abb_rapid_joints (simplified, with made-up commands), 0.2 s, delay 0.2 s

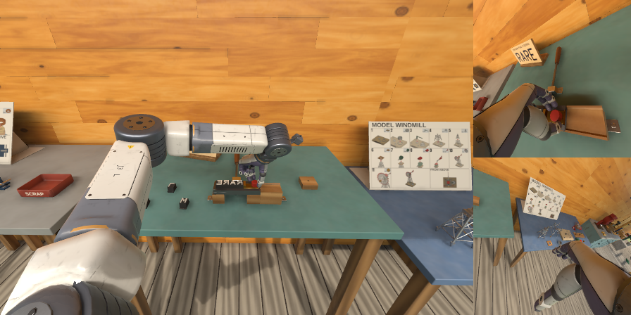R joints 118 45 -77 99 -95 98 -128, 537 -199 332, 0 0 -100, 100 0 0, 96, tips 15 -12 123, 21 106 124, 4 106 125, -13 107 122, -28 104 102. L joints 109 53 -111 93 66 -96 111, 591 405 82, 1 0 -100, -29 -96 0, 29, tips 15 -25 124, 24 -69 125, 7 -69 126, -10 -40 66, -21 -39 59. Torso joints 593. Head 42 28. Camera 117 61 483, 65 59 -47, 67 -74 0
T_ROB_R: MoveAbsJ [118.3,45.2,-76.7,98.6,-95.1,97.9,-127.6], v10, fine, tool0;
T_ROB_R: g_MoveTo 96.0;
T_ROB_R: Set_thumb [14.9,-12.0,123.1];
T_ROB_R: Set_index [21.1,105.6,124.2];
T_ROB_R: Set_middle [3.9,106.3,125.3];
T_ROB_R: Set_ring [-12.5,106.7,121.6];
T_ROB_R: Set_little [-28.1,104.4,102.2];
T_ROB_L: MoveAbsJ [109.0,53.5,-111.2,93.5,65.9,-96.4,110.6], v10, fine, tool0;
T_ROB_L: g_MoveTo 29.4;
T_ROB_L: Set_thumb [14.7,-24.8,124.5];
T_ROB_L: Set_index [24.2,-69.0,125.3];
T_ROB_L: Set_middle [6.5,-69.4,125.8];
T_ROB_L: Set_ring [-10.2,-39.8,66.1];
T_ROB_L: Set_little [-21.2,-39.2,59.3];
Set_torso [593.1];
Set_head [42.4,28.1];

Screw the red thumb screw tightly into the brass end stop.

T_ROB_R: MoveAbsJ [118.3,45.1,-76.7,98.5,-95.0,97.9,-127.6], v10, fine, tool0;
T_ROB_L: MoveAbsJ [107.6,37.5,-117.8,65.6,90.3,-112.5,146.9], v600, fine, tool0;
T_ROB_L: Set_thumb [14.7,-24.6,124.5];
T_ROB_L: Set_ring [-10.3,-39.7,66.1];
T_ROB_L: Set_little [-20.9,-39.3,59.3];
